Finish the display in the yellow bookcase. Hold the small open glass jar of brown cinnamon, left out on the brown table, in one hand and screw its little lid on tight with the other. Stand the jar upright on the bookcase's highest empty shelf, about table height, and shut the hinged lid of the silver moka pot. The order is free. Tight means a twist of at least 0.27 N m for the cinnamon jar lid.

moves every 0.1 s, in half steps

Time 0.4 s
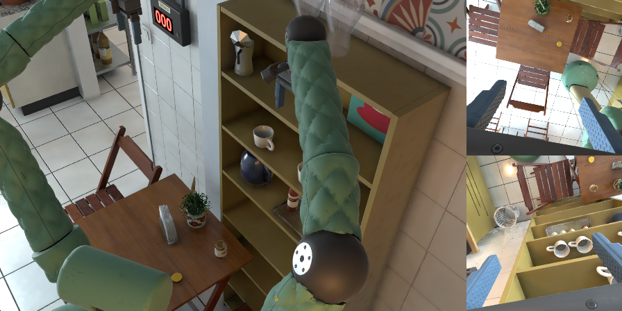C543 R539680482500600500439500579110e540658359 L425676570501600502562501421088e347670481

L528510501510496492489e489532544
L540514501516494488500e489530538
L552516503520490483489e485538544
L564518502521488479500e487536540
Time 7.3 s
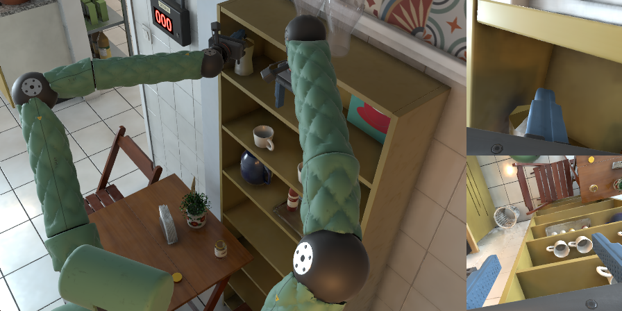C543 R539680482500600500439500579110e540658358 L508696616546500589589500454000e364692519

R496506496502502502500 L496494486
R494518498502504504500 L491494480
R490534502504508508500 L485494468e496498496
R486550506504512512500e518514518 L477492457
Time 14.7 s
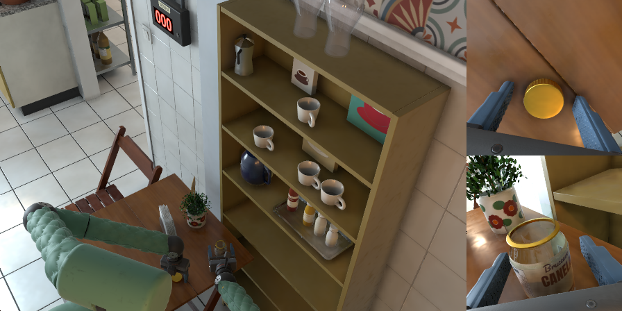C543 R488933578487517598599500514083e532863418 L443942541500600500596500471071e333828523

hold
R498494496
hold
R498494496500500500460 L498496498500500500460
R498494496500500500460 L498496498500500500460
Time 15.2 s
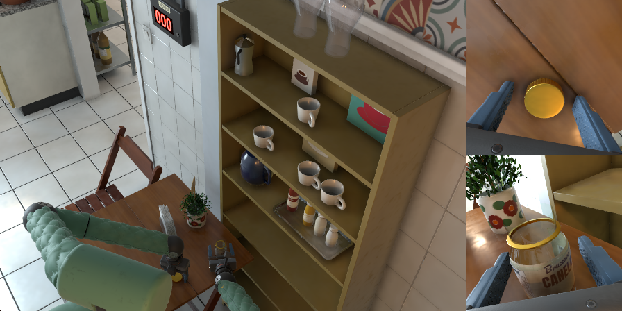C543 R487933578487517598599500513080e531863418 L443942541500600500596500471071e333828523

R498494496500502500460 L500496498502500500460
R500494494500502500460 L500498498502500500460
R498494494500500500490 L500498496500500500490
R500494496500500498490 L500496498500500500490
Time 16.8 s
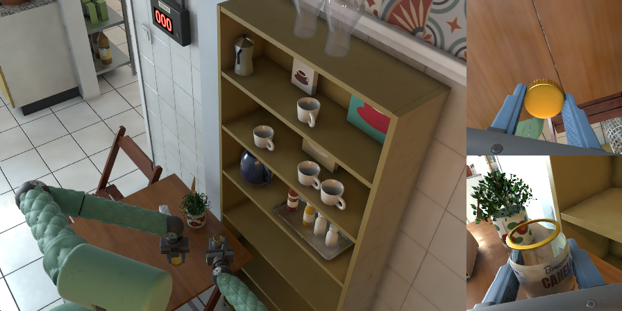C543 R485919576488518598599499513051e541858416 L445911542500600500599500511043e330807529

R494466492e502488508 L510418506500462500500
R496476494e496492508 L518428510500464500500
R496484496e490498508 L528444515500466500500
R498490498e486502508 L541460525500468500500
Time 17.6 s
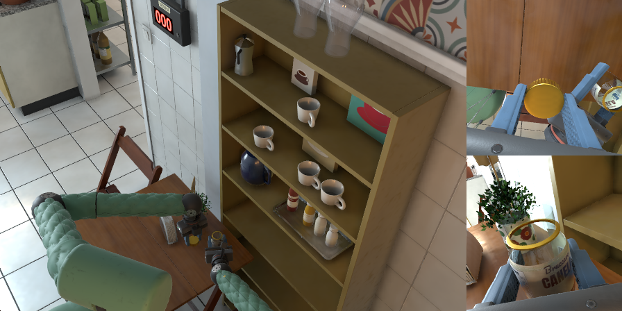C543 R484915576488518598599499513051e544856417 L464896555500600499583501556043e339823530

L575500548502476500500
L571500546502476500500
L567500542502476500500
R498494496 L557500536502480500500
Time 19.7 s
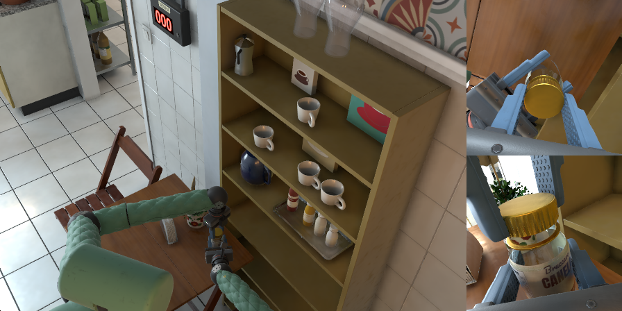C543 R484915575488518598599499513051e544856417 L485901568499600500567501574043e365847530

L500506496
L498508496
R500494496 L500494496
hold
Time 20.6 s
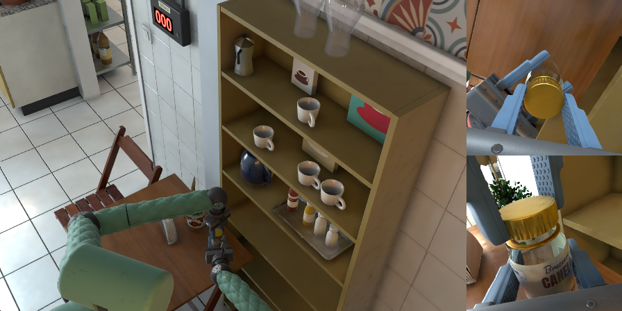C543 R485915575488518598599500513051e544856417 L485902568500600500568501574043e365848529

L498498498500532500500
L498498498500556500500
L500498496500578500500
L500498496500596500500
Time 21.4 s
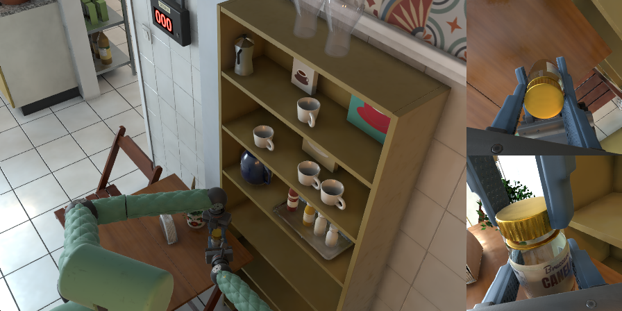C543 R484916575487518598599500513051e544856417 L485902568501600500589500455043e363837535

L498498496500612502500
L500498498502612502500
L500500496502612502500
L498500498500612502500
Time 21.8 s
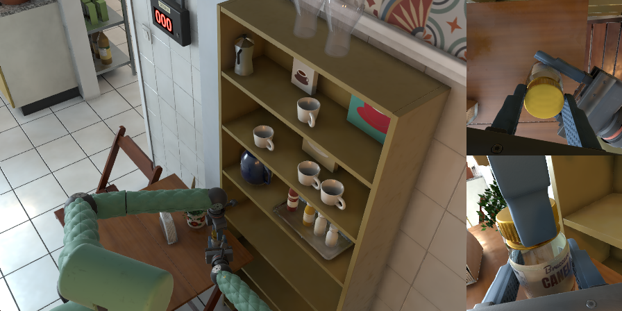C543 R484915575487517598599500513051e544857416 L485902568500600500528500404043e363831538

L498500498500614500500
L498498498502612500500
L498498496502610500500
L500500498502612500500
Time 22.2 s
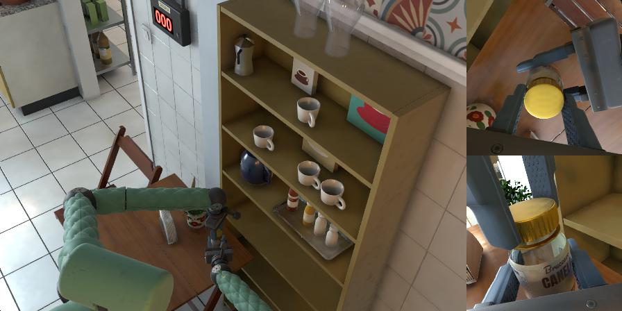C543 R484915575488518598599499513051e544856417 L485902568501600500456500410043e363827540

L500500498502610500500
L498498498502610500500
L498498498502612500500
L498500498500610500500
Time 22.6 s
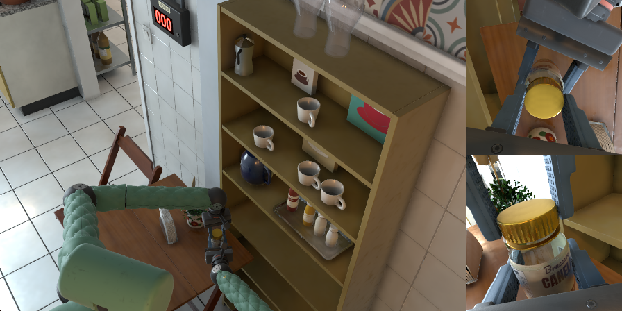C543 R484915575488518598599499513051e544856417 L485902568501600499402501481043e363824541

L500500498500604502500e516492510
L500498498502594500500
L500498498502578500500
L498498498502564500500
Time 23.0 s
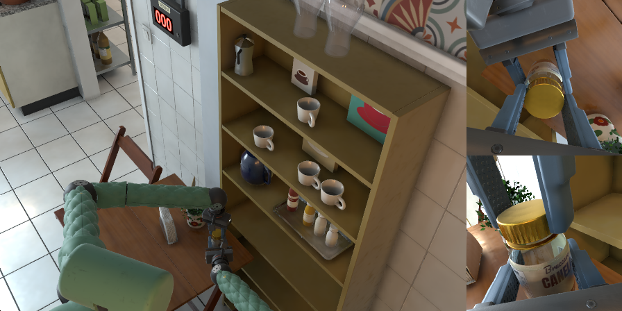C543 R485915575488518598599500512051e544856417 L485903568501600499410501544043e364820543

L498498498500550500500
L498498498500538500500
L500498498502528502500
L500498498502518502500
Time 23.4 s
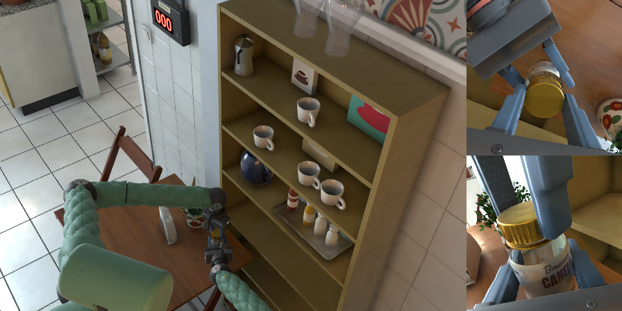C543 R484915575489518598599500511051e544856417 L485903568500600499423500564043e364820543

hold
L498498496500506500500
hold
L498498496500506500500
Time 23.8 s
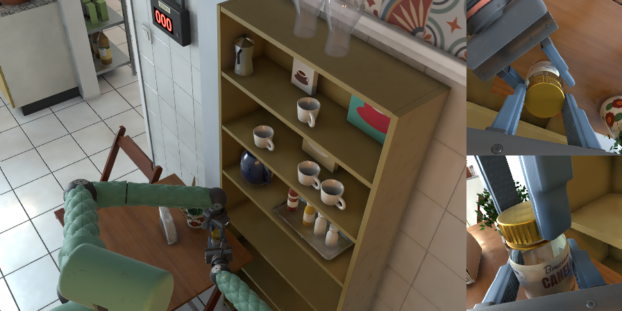C543 R484915575489518598599499512051e544856417 L485903568500600499425501566042e364819543

hold
hold
L500498498500510500500
L500498498502518500500
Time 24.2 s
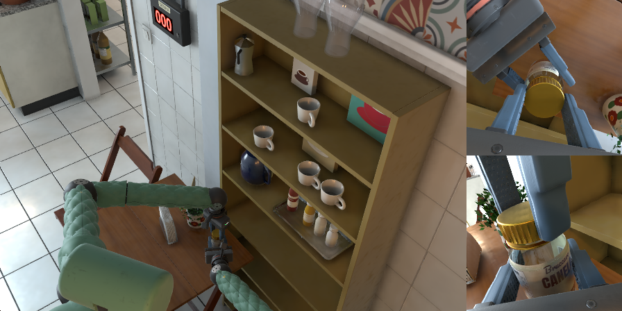C543 R485916575489518598599499511051e544856417 L485903568501600499429501570043e364819543

L498498498502520502500
L498498496500520502500
L498498496500518500500
R500492496 L500498498500516500500
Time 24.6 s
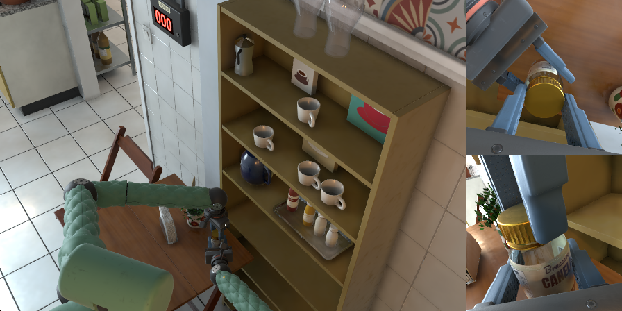C543 R484916575489518598599499511051e544856417 L485903568500600499437501578042e364819543

L500498498500516500500
L500498498500514500500
hold
hold
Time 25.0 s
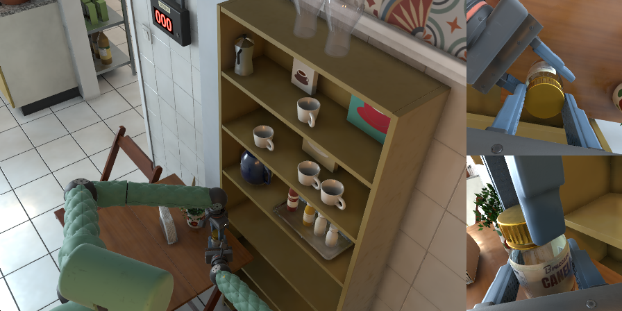C543 R485916575490518598599499511051e544856417 L485903568500600499442501581042e364819543

L498496496502504500523
hold
hold
hold
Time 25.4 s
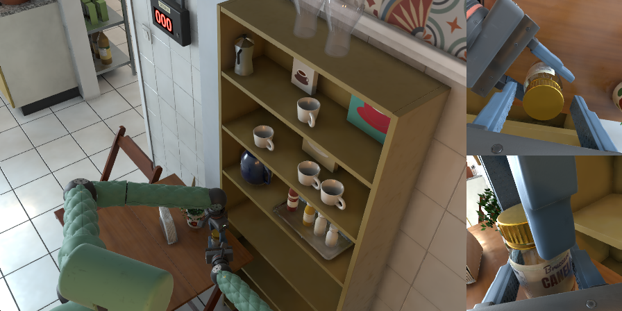C543 R485915575487518598599499513051e544856416 L485903568500600500443501582065e364819543

L500494498
L500486498
R500494496 L500474498
R508494496500502500500 L496456498
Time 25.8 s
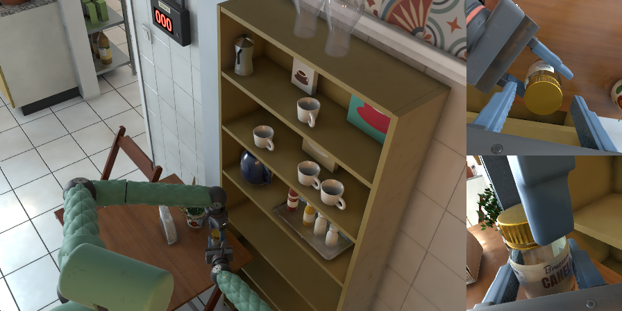C543 R485915575488518598599499513051e544856416 L485900568500600500443501582065e363818544

R522492495500504500500 L488438498
R542490495500508500500 L478422501
R562490494500512500500 L468412501
R582490494502516500500 L464420501
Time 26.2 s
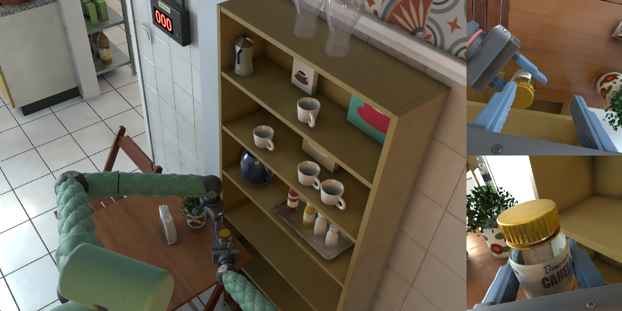C543 R495914575494518598600499506051e548855415 L480884569501600500443500582065e358810544

R600490493502520502500 L464432501
R612490493500522500500 L472454501
R610490493500522500500e514492496 L482472500
R608494493502524500500e508492498 L492484498
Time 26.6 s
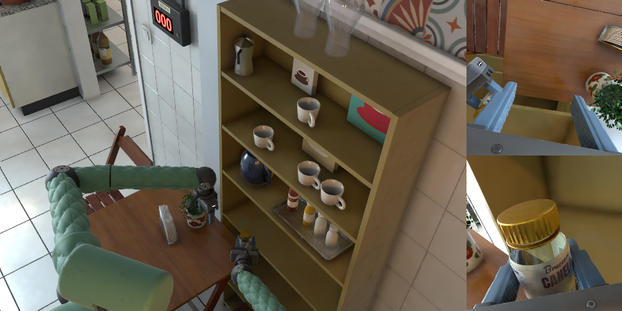C543 R519913574510518598599500490051e554854411 L475876570500600500443500582065e352803543

R604496491502522500500
R598496491500520500500
R600498491500520500500
R596500491500520500500
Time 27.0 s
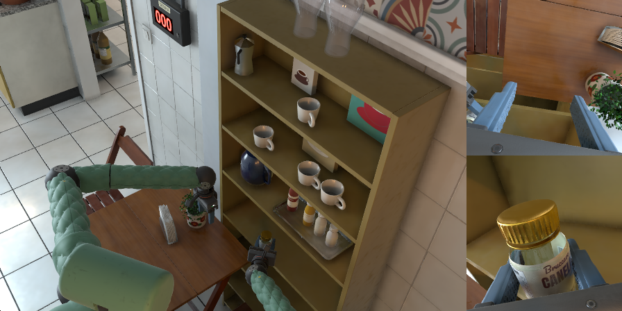C543 R540914573524517595597500475051e558853408 L475875570500600500443501582065e352802543

R588500492500518500500
R572498494502514500500
R558498494502512500500
R540498493500510500500
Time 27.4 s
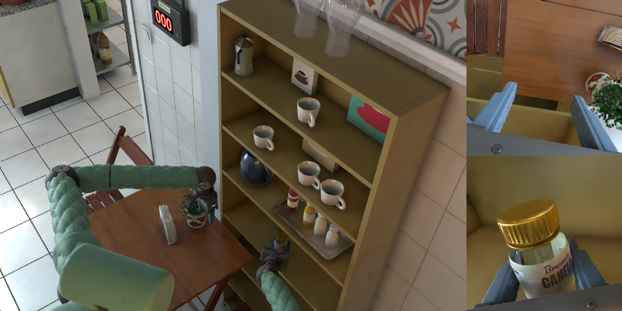C543 R555915572534517592594501465051e559854407 L475875570500600500443500582065e352802543

R524496495500506500500
R512494496
hold
hold
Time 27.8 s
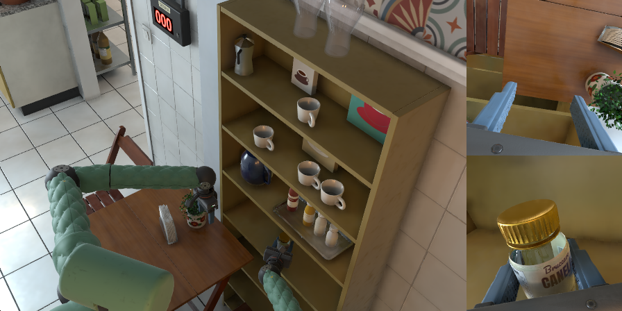C543 R557915572536517592593501464051e559854406 L475875570500600500443500582065e352802543

hold
R498498498
R498502498
R500504496
R500506496
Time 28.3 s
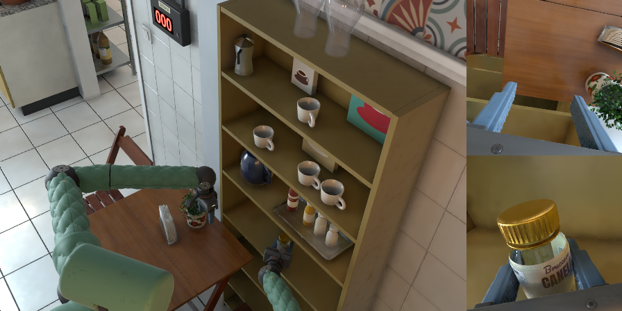C543 R557916572536517592593500464051e558854407 L475875570500600500443501582065e352802543

R498506496
R498504498
R498504498
R498506496
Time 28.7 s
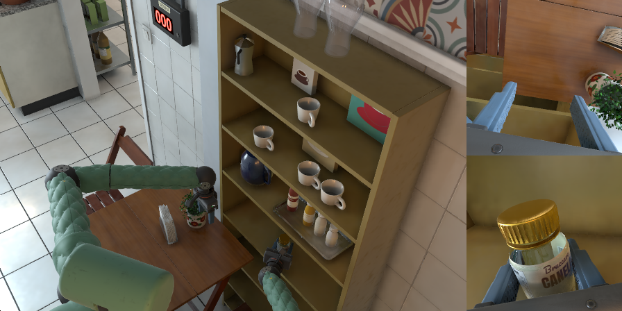C543 R557918572536517592593501464051e557855407 L475875570500600500443500582065e352802543

R500494496
R500494496
hold
hold
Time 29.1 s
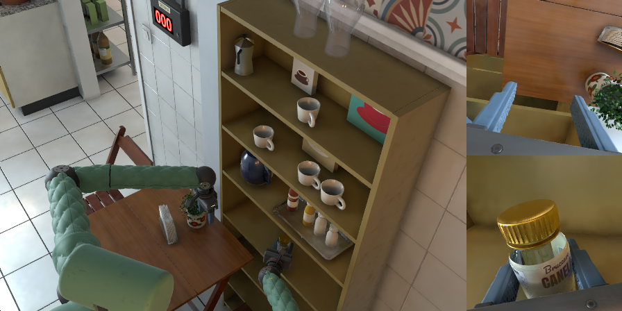C543 R558918572536517592593501464051e557855407 L475876570500600500443501582065e352802543

R498494496
hold
R498494496500500500537
hold
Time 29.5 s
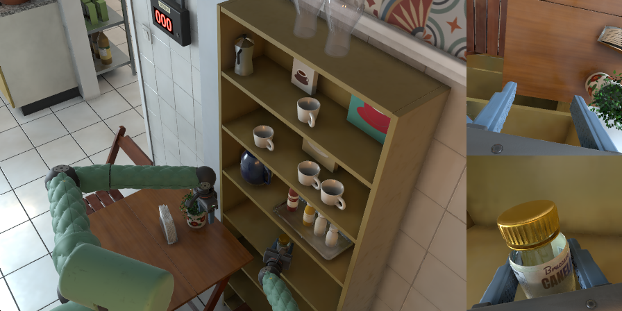C543 R557918572536517592593501464066e557855407 L475875570500600500443500582065e352802543

hold
hold
hold
R498496492
R496494486
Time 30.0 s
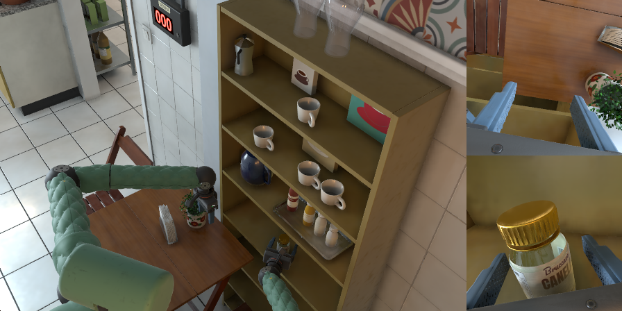C543 R557918572536517592593501464088e557855407 L475875570500600500443501582065e352802543

R491492476
R487488464
R483484448
R474478435
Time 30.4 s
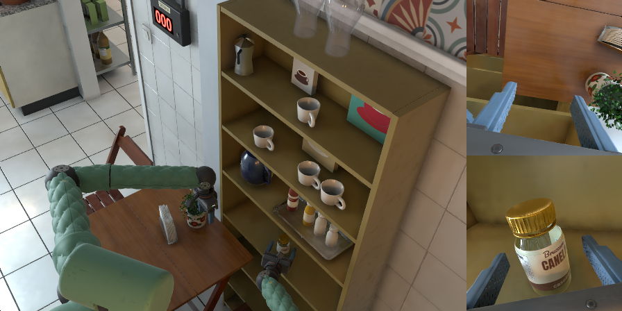C543 R555917566536517592593500464088e563856400 L475875570500600500443501582065e352802543

R472474425
R470470419e537502451
R472472427e531500459
R476474437e523500465
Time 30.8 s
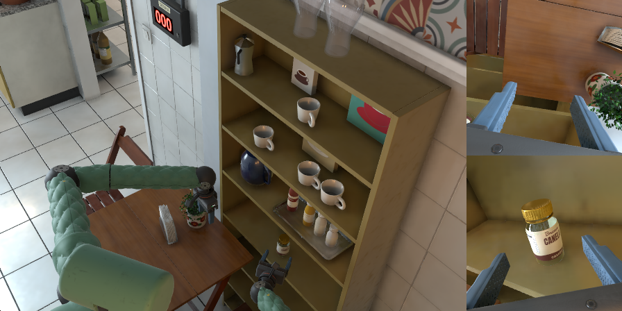C543 R549911549536517592593501464088e572857388 L475875569500600500443500582065e352802543

R481482455
R487486470
R494492484
hold
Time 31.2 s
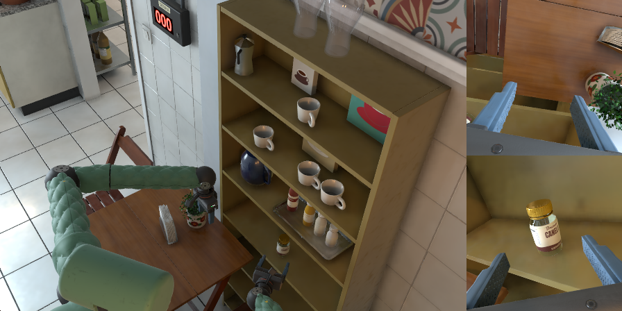C543 R546909542536517592593501464088e575857382 L475875570500600500443501582065e352802543

hold
hold
R500494496
hold
hold
